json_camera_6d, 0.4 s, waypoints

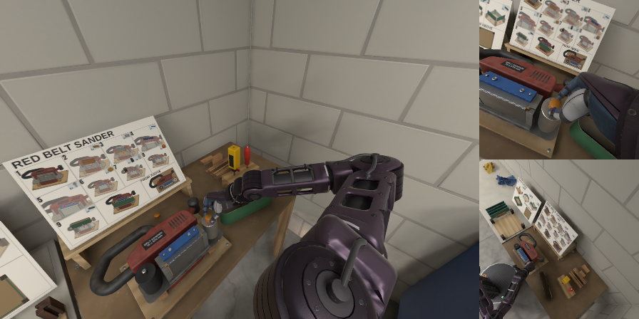R -96 179 567, -32 89 33, -72 -45 53, 8, tips 14 24 104, 13 53 105, 5 38 52, -8 36 47, -18 35 43. Base. Head -58 37. Camera 659, 0 -80 -60
{"arm": {"position": [-0.096, 0.179, 0.567], "rotation": [-0.617, 0.068, -0.784, -0.719, -0.454, 0.526], "gripper": 0.008, "thumb": [0.014, 0.024, 0.104], "index": [0.013, 0.053, 0.105], "middle": [0.005, 0.038, 0.052], "ring": [-0.008, 0.036, 0.047], "little": [-0.018, 0.035, 0.043]}, "base": [0.000, 0.000, 0.000], "head": [-1.011, 0.640]}

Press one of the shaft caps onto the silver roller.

{"arm": {"position": [-0.095, 0.179, 0.567], "rotation": [-0.619, 0.066, -0.782, -0.719, -0.449, 0.531], "gripper": 0.021, "thumb": [0.013, 0.016, 0.104], "index": [0.013, 0.062, 0.105], "middle": [0.005, 0.037, 0.057], "ring": [-0.008, 0.035, 0.049], "little": [-0.018, 0.033, 0.046]}, "base": [0.000, 0.000, 0.000], "head": [-1.011, 0.641]}
